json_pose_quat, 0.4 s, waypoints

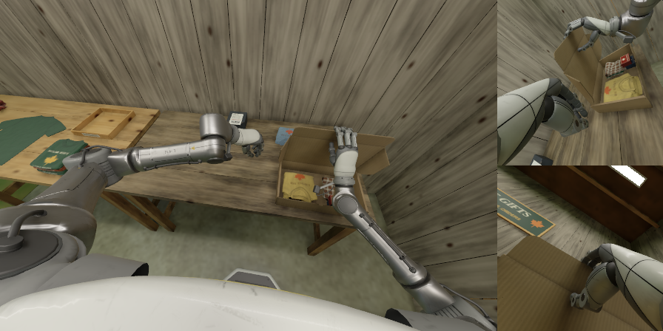R 635 -237 305, 99 9 -8, 8 0 100, 53, tips 14 24 133, 25 98 135, 7 89 135, -11 93 131. L 583 58 234, 21 -8 -97, -49 85 -18, 3, tips 17 -41 134, 24 -60 135, 7 -60 135, -11 -60 131. Base. Head 9 52. Camera 128 11 735, 61 9 -78, 15 -99 0
{"right": {"position": [0.635, -0.237, 0.305], "rotation": [0.456, 0.495, 0.541, 0.504], "gripper": 0.053, "thumb": [0.014, 0.024, 0.133], "index": [0.025, 0.098, 0.135], "middle": [0.007, 0.089, 0.135], "ring": [-0.011, 0.093, 0.131]}, "left": {"position": [0.583, 0.058, 0.234], "rotation": [0.094, -0.263, 0.958, -0.066], "gripper": 0.003, "thumb": [0.017, -0.041, 0.134], "index": [0.024, -0.060, 0.135], "middle": [0.007, -0.060, 0.135], "ring": [-0.011, -0.060, 0.131]}, "base": [0.000, 0.000, 0.000], "head": [0.150, 0.900]}

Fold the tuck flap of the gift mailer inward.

{"right": {"position": [0.653, -0.237, 0.302], "rotation": [0.457, 0.495, 0.541, 0.504], "gripper": 0.036, "thumb": [0.015, 0.037, 0.131], "index": [0.024, 0.085, 0.135], "middle": [0.007, 0.085, 0.135], "ring": [-0.011, 0.089, 0.132]}, "left": {"position": [0.584, 0.058, 0.234], "gripper": 0.002}}
